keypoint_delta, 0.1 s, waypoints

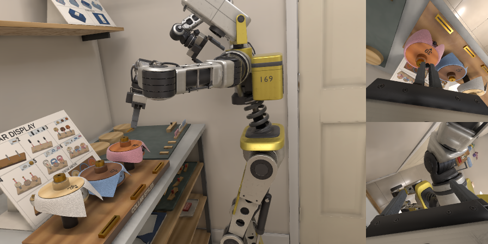R 140 74 1366, 76 64 0, 59 -70 -40, 110. L -211 261 1024, -32 95 -4, 18 2 -98, 10. Base. Camera 467, -3 26 97, 99 11 0

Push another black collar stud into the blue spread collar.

R500500500499500500499500498 L511537398449479524461480505 B500500500
